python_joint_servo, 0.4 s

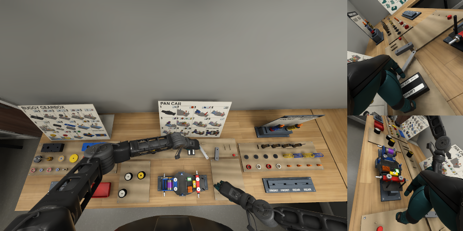R joints -40 88 -50 131 -61 -22 87, 83 -258 110, 0 0 -100, 57 82 0, 29, tips 15 17 124, 15 77 126, 6 43 74, -10 40 66. L joints 37 13 -92 79 54 -35 -21, 314 -121 26, -1 1 -100, -2 100 1, 41, tips 15 -8 124, 15 -85 125, 6 -43 74, -10 -40 66. Torso joints 657. Base. Head 0 69. Camera 216 0 887, 36 0 -93, 0 -100 0
right.servo_j([-0.698, 1.529, -0.872, 2.295, -1.069, -0.380, 1.515])
right.gripper.move(0.029)
right.move_thumb(0.015, 0.017, 0.124)
right.move_index(0.015, 0.077, 0.126)
right.move_middle(0.006, 0.043, 0.074)
right.move_ring(-0.010, 0.040, 0.066)
left.servo_j([0.649, 0.227, -1.605, 1.378, 0.935, -0.607, -0.374])
left.gripper.move(0.041)
left.move_thumb(0.015, -0.008, 0.124)
left.move_index(0.015, -0.085, 0.125)
left.move_middle(0.006, -0.043, 0.074)
left.move_ring(-0.010, -0.040, 0.066)
torso.move(0.657)
base.move(0.000, 0.000, 0.000)
head.move(-0.002, 1.201)

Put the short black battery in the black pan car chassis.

right.move_thumb(0.015, 0.016, 0.124)
right.move_ring(-0.010, 0.040, 0.065)
left.servo_j([0.644, 0.222, -1.608, 1.359, 0.941, -0.594, -0.388])
left.gripper.move(0.031)
left.move_thumb(0.015, -0.014, 0.124)
left.move_index(0.015, -0.077, 0.125)
left.move_ring(-0.010, -0.041, 0.065)
head.move(-0.005, 1.201)
